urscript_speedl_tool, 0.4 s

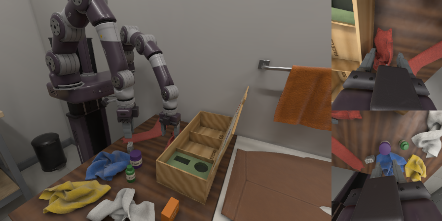R -154 352 562, 1 100 0, -3 0 -100, 33. L 20 442 683, 1 100 0, -87 1 50, 63. Base. Camera 532, 0 41 91, 100 1 0

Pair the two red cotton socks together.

speedl(in_tool([0.002, 0.009, -0.004, 0.01, 0.01, -0.06]), a=5) # right
rq_move(165) # right
speedl(in_tool([0.005, 0.004, 0.009, 0.00, 0.00, 0.00]), a=5) # left
rq_move(85) # left
set_base([0.000, 0.000, 0.000])
